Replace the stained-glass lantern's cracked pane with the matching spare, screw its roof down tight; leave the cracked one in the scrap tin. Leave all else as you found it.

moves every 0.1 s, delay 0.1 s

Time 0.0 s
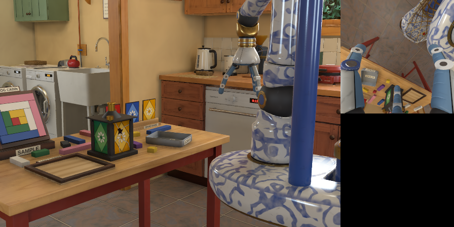C510 R564541602500600499442500419142t500418647i571541647m429541647e577453526

hold
R500497500
R500490500e500491500
R500482500e500482500
R500478500e500478500
R500476500e500479499
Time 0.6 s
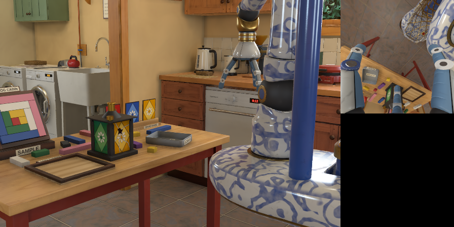C510 R564534602500600499442500419142t500418647i571541647m429541647e577446526

R500477500e500480499
R500481500e500480501
R500488500e500481503
hold
hold
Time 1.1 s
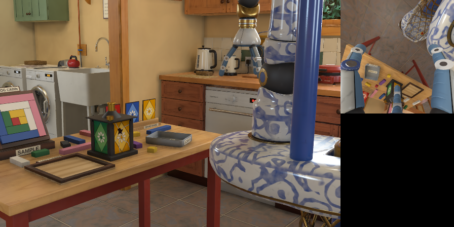C510 R564526602500600499442499419142t500418647i571541647m429541647e577437527

hold
hold
hold
B501499499
B505497496
B510494492
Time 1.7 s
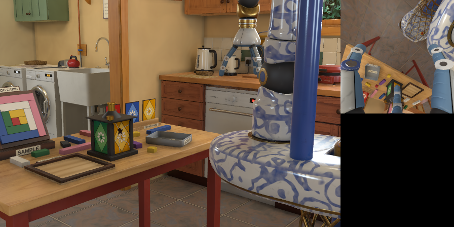C510 R565525602500600500442500419142t500418647i571541647m429541647e577437527

B516491487
B522487482
B528483477
B533480473
B536478470
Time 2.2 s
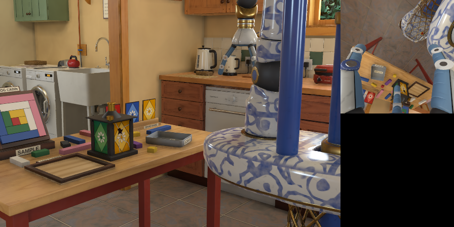C510 R565525616500600500436500423142t500418647i571541647m429541647e572437542

B540475468
B542473466
B544472463
B545472462
B546471462
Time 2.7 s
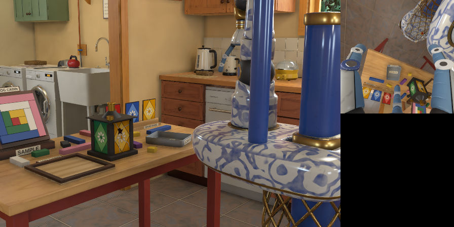C510 R569526644500600499427500432142t500418647i571541647m429541647e566437570

B547471462
B545472463
B543473464
B540475466
B538477469
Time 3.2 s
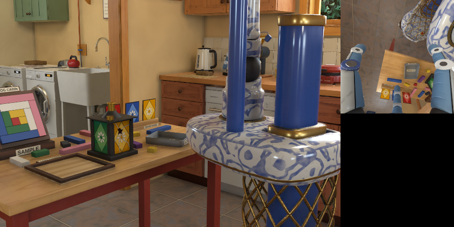C510 R577525673500600499418500443142t500418647i571541647m429541647e563437600

B534479473
B528483477
B523486481
B518489485
B512493490
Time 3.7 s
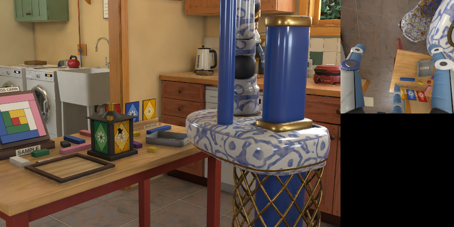C510 R584526691500600499413499451142t500418647i571541647m429541647e564437618

B506497495
hold
hold
hold
hold
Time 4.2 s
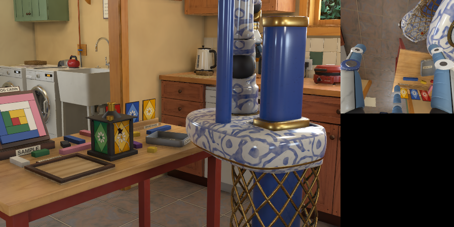C510 R585526694500600499412500452142t500418647i571541647m429541647e564437620

hold
Re506500498
Re510500497
Re511501497
Re511501497
Re511501497
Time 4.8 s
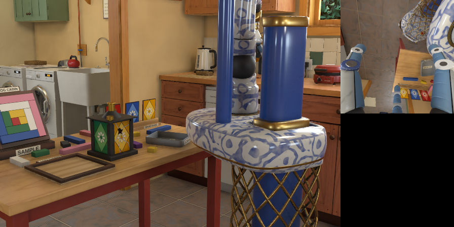C510 R585526694500600499412499452142t500418647i571541647m429541647e568437619

Re513501497
Re515502497
Re516502496
Re519503496
R499500500e522504496
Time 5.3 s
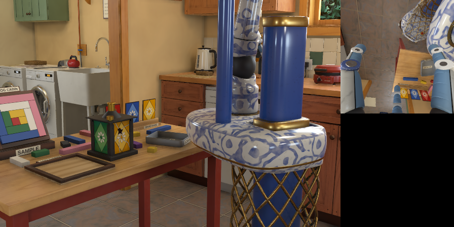C510 R585525694500600500412500452142t500418647i571541647m429541647e577438617

Re526506496
Re530508496
Re534510497
Re537513499
R499500500e540517501
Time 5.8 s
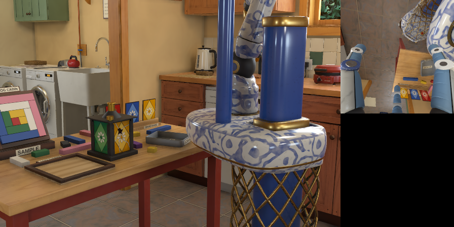C510 R585525693500600500412500452142t500418647i571541647m429541647e595443615

Re541520503
Re542523506
R499500500e542526509
Re542530512
R494501497500503501500t500504500i496498500m504498500e529524510
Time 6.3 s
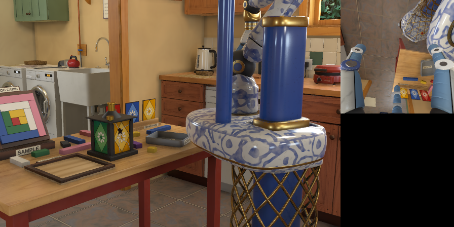C510 R585526693500600500412500453142t500418647i571541647m429541647e618457619

R479503488500513501500t500510500i492495500m508495500e504504499
R464504478500523500500t500512500i490494500m510494500e484487489
R454506472501529500500t500510500i491495500m509495500e475481485
R450507470501533501500t500507500i491495500m509495500e472481484
R450507469500534502500t500505500i491495500m509495500e472483487
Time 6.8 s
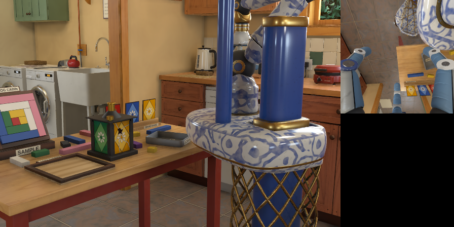C510 R569528683501600502401501488120t500432647i559534647m441534647e611452614

R449508469500534502500t500505500i491495500m509495500e473485490
R449508469500533502500t500506500i491495500m509495500
R448508468500534503500t500507500i491495500m509495500
R448507468500534503500t500508500i490494500m510494500
R449507469500534503500t500508500i490494500m510494500
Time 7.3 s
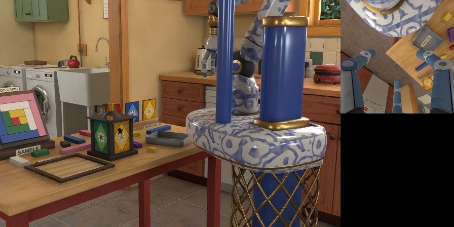C510 R541532666501600504414499551093t500442647i545526647m455526647e596445610

R448508469500534503500t500508500i490494500m510494500
R448508468500534504500t500508500i490494500m510494500
R449508469500533504500t500508500i489494500m511494500e470490511
R449508469499533504500t500511500i489493500m511494500e467491517
R447508469499534504500t500512499i495497499m505497499e463492517
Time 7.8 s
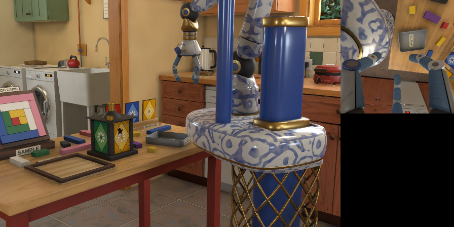C510 R513536648501600507462494592060t500454647i530517647m470517647e578439615

R447508469500534504500t500513499i495497499m505497499
R448508468500533504500t500512500
R447508468500534504500t500505499i490494497m510494497
R448508469500534504500t500501500i499500500m501500500
R448508468500533504500t500501500i500500501m500500501
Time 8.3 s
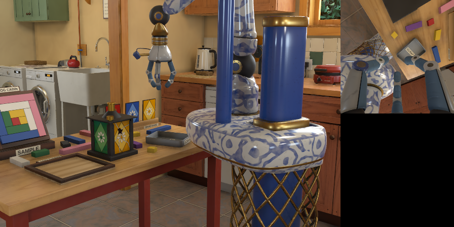C510 R483541629501600509532491594034t500470646i520511645m480511645e553438624

R447508467500534504500t500514496i487493494m513493494
R447509468500534505500t500500501i502501501m498501501
R448509469500533505500t500499501
R452508471500531504500
R461507477500525503500m496502501e466517482
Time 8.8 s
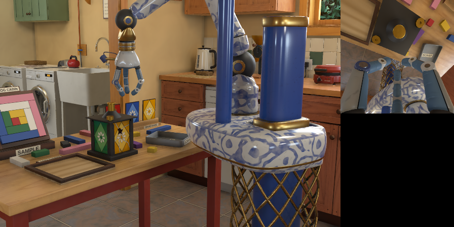C510 R457545612500599510578493562034t500473646i521512646m479512646e524446626

R470505482500519503500e479512466
R483502489500511503500e491506472
hold
R499500502
hold
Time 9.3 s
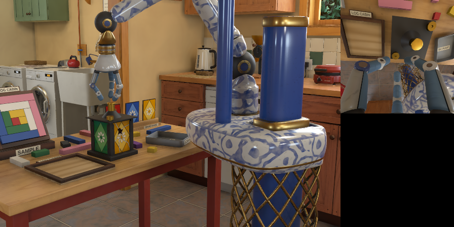C510 R447546606500599510591496541038t500473646i523513647m477513647e519450616

hold
hold
hold
R501513498500495500500
R502527497501491499500
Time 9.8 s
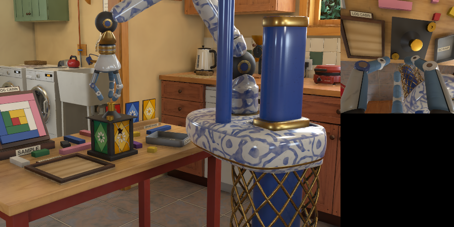C510 R447550605499599510589496546038t500473646i523513647m477513647e518450616

R502532497501489499500
R503531497500489499500t500503500i497498500m503499500
R502525499t500505500i495497500m505497500
R501517500500498500500t500505500
R500508500t500505500i495497500m505497500
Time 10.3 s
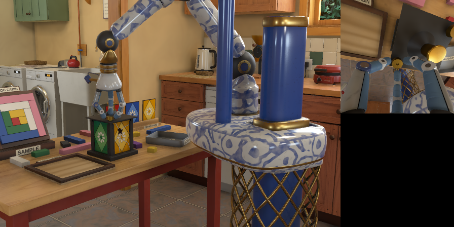C510 R448563604500599511582494556029t500477646i519511647m480511647e512454615

Rt500505500i496498500m504497500
Rt500501499i496498498m503498498
Rt500503498i492496496m506497497
Rt500504497i491495495m507496496
Rt500506498i491494496m507496497
R500499499500496500500
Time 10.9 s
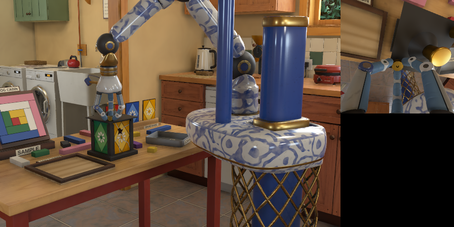C510 R448564605499599511582494556021t500482645i517510646m485509645e512455615

R501499500500476498500t500504499i491495496
R501499500500455495500t500505498i489494495m508496496
R501500500500446494500t500506497i488493494m509495495
R501500500500444494500t500507497i487492494m510495495
R502499500501443494500
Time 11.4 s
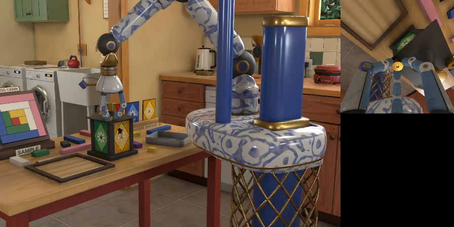C510 R448564605499599510517490598020t500482645i516510646m485508645e511455620

R501499500501443494500
R501500500500443493500
R501500501500443493500
R501500501501444494500
R501500501501444494500i489491494m512495494
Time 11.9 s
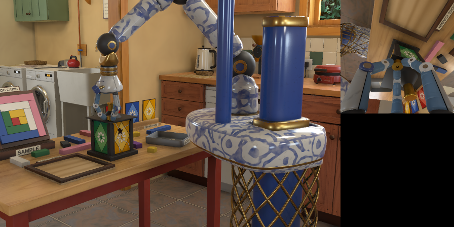C510 R448564605499599511420493559020t500482645i515510646m484508646e509456628

R501500501500444493500
R501500501500444493500
R501500501501443494500
R500500501501443494500
R500500500501444494500i491492495
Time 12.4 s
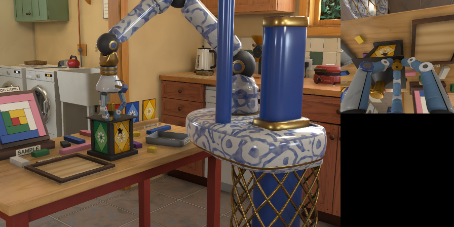C510 R447564605499599510410503457020t500482646i515510646m484508646e507459635

R500500500501443494500e494510518
R500500500501443494500
R500500500501444494500
R500500500501444494500
R500500499501444494500
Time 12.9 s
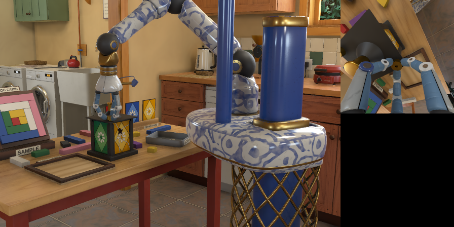C510 R447564605499599510507510401020t500481646i516508646m485508645e504465644

R500500499500444494500t500509496m510496496
R500500499500443494500e494514516
R500500499501444495500
R500501499501444495500
R500501498500443494500i488494495m507495496
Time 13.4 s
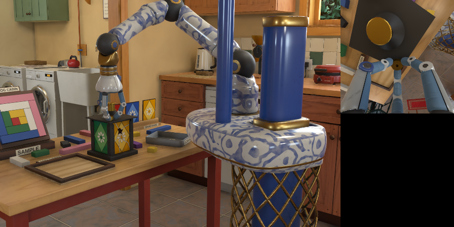C510 R448564605499599511592505461020t500481646i517508646m487509645e501471652

R500500498500444494500e494516513
R501500498500444495500
R501501498500443495500
R501501498501443494500i486493493m506493496
R501501498501447494500e495515508
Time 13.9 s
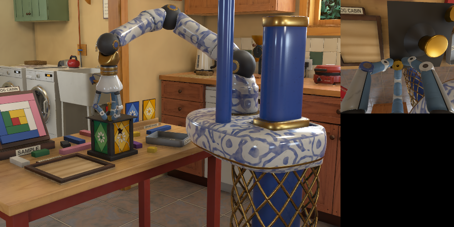C510 R448564605499599511584495553020t500482645i517510647m487509645e499479658

R501501498500467497500
R501500498500488499500
hold
R501501497
R500500500500500500500
hold
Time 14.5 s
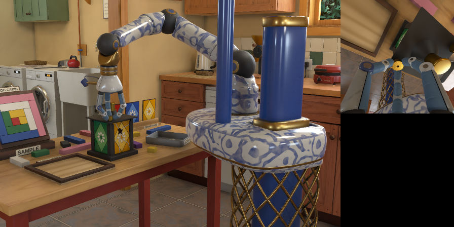C510 R448564605499599511565492576020t500483645i517510647m486510645e498481660

hold
hold
R500500500500500500500m507491495
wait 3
Rt500507497i489492494m508493496
R501500498500502500500t500503498i495496497m504496498
R501501497500505500500t500499500i500501500m499500500
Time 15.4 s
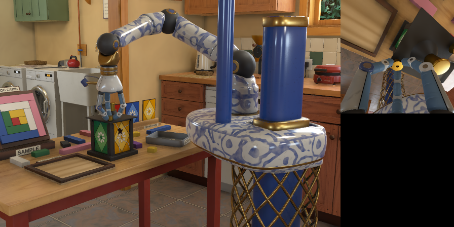C510 R448564605499599511565493575020t500482645i517510647m486509645e498481660

R501501497500512501500i500501500m499500500
R501500498500523502500t500498500i500501500m498500500
R500500500499538504500t500497500i500500499m498501500
R500500501499549505500i501500499m497501500e504490494
R500499501500554505500m498501500
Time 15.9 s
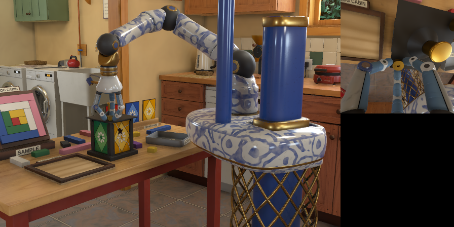C510 R448564605499599510596498530026t500479645i519512647m483510645e499477657

R500498500500556505500i501501500
R500498500500555506500i502501500m499501500
R500499501500555506500t500498501m498501501e504487490
R500500501499556506500m498501501
R500500500499555506500
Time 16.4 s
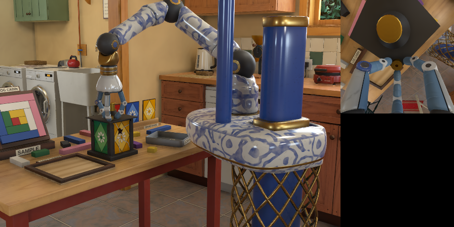C510 R448564605499599510564508424031t500477646i521513647m480511646e502469651

R500499499500556505500
R500499500500556505500t500499500m499501500
R500500501500555506500e505490488
R500499501500555506500
R500499500499555506500
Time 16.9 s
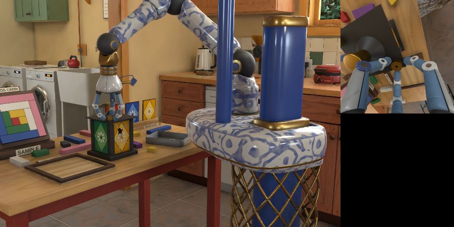C510 R448564605499599511473510404033t500476646i521513647m479512646e505463642

R500500500499555506500
R501500500499556505500
R500499500499555505500
R500499500500554506500
R500500500500555506500
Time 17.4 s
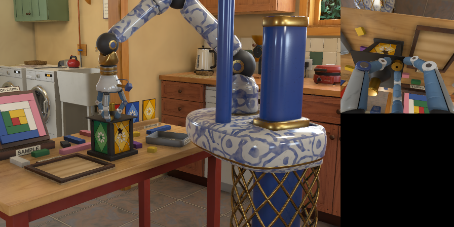C510 R448564605499599510403502477033t500476646i521513647m479512646e508458633

R500500500500556506500e503496488
R500499501500556506500
R500499501499555506500
R500500500499555506500
R500500500500554506500
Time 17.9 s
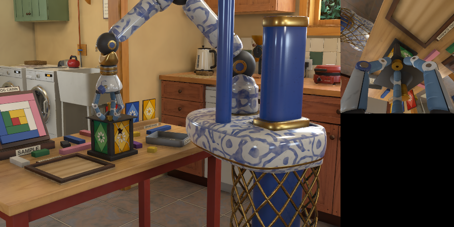C510 R448564605499599510433492574033t500476646i521513647m479512646e510456626

R501499500500556506500
R501499500499555506500
R500500500499555506500
R500501501500556506500
R500501500500555506500t500501500i499499500m501499500
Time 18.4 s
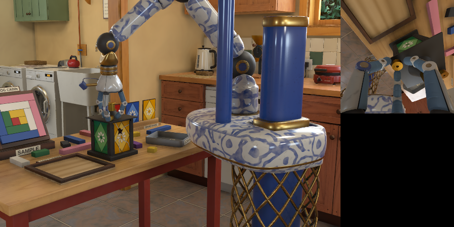C510 R448564605499599510534490594033t500476646i521513647m479512646e512454618

R500501500499555506500t500502499i496497498m503498499
R500501501500551505500t500501500i498499500m501499500
R500501501500532503500t500503501i497498501m503498501e502501486
R500500500500513502500t500503501i498499501
Rt500504500i496498500m504498500
